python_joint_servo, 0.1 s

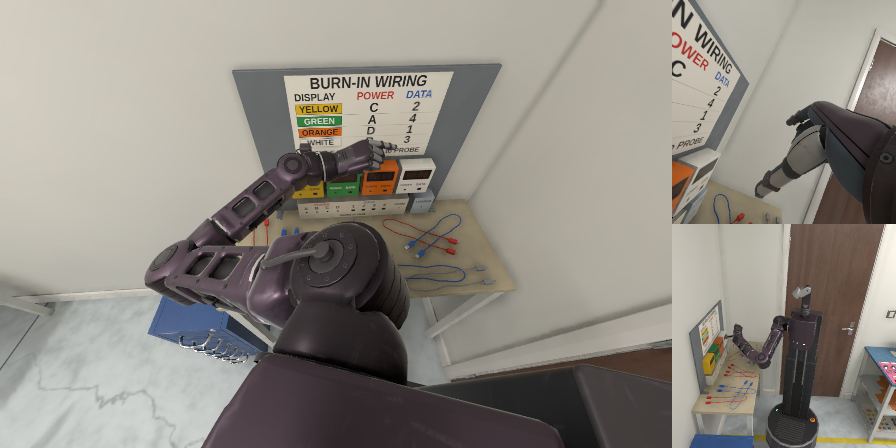R joints 63 -1 93 126 47 31 -100, 65 -530 369, -62 -52 -59, -64 -10 76, 61, tips 13 -11 103, 13 89 104, 5 37 63, -9 34 55, -18 33 50. Torso joints 782. Base. Head -78 52. Camera 67 -76 696, 13 -60 -79, -98 -21 0
arm.servo_j([1.103, -0.017, 1.625, 2.191, 0.814, 0.545, -1.742])
arm.gripper.move(0.061)
arm.move_thumb(0.013, -0.011, 0.103)
arm.move_index(0.013, 0.089, 0.104)
arm.move_middle(0.005, 0.037, 0.063)
arm.move_ring(-0.009, 0.034, 0.055)
arm.move_little(-0.018, 0.033, 0.050)
torso.move(0.782)
base.move(0.000, 0.000, 0.000)
head.move(-1.360, 0.909)

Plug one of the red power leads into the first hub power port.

arm.servo_j([1.187, 0.029, 1.758, 2.202, 0.689, 0.305, -1.508])
arm.move_thumb(0.013, -0.010, 0.103)
arm.move_index(0.014, 0.089, 0.104)
arm.move_middle(0.005, 0.036, 0.063)
arm.move_little(-0.018, 0.032, 0.051)
